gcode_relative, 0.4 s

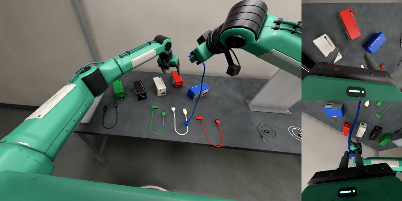R 595 -119 372, 66 19 -73, -57 75 -33, 21. L 785 -54 166, 22 -34 -92, -35 -90 24, 84. Camera 135 8 611, 67 7 -74, 11 -99 0

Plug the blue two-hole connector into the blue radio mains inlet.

T1 G91 G1 X-4.6 Y-90.6 Z10.8 A-6.4 B-4.0 C4.9 S0.0
T2 G91 G1 X-1.1 Y-68.4 Z-23.4 A-1.6 B-10.0 C-11.6 S83.8
